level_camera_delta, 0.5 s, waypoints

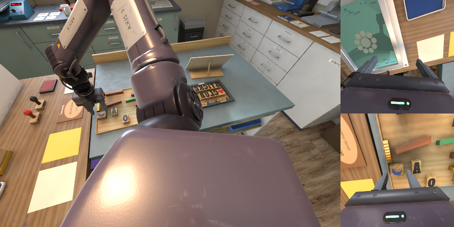R -340 509 393, 0 100 -1, 97 0 24, 52. L -456 386 -105, 0 100 0, 9 0 100, 110. Base. Head -85 53. Camera 1424, 0 80 60, 100 0 0

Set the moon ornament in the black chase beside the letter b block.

R499512500501502500500 L499501500 B500500500 E501500
